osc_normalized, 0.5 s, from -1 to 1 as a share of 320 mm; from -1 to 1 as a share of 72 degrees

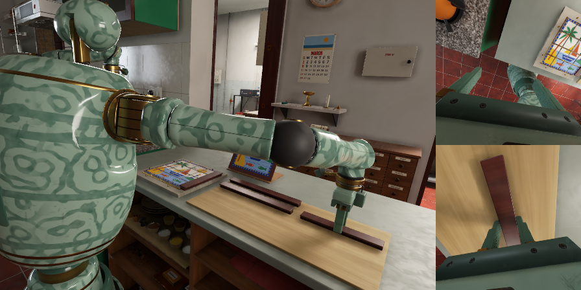R 442 -645 32, 1 0 -100, 99 -12 1, 34. L 400 304 294, 0 0 -100, 0 -100 0, 110. Base. Camera -278 -662 413, 82 50 -26, 53 -84 6

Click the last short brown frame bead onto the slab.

[0.009, 0.127, 0.134, -0.001, 0.002, 0.076, 0.62, 0.000, 0.000, 0.000, 0.000, 0.000, 0.000, -1.00, 0.000, 0.000, 0.000]
